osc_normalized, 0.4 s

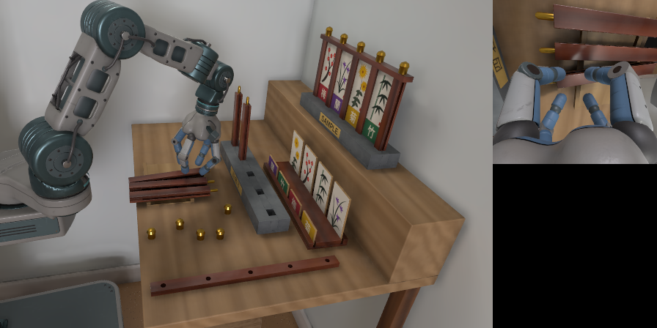R 482 12 47, -21 0 -98, -68 72 14, 50, tips 0 -34 157, 35 0 157, 0 35 157, -35 0 157. Base. Camera 250 -878 595, 35 79 -50, 93 -36 9

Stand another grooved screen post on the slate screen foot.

[0.003, -0.001, -0.107, 0.000, 0.000, 0.000, 0.37, 0.000, 0.000, 0.000, 0.000, 0.000, 0.000, 0.000, 0.000, 0.000, 0.000, 0.000, 0.000, 0.000, 0.000, 0.000]
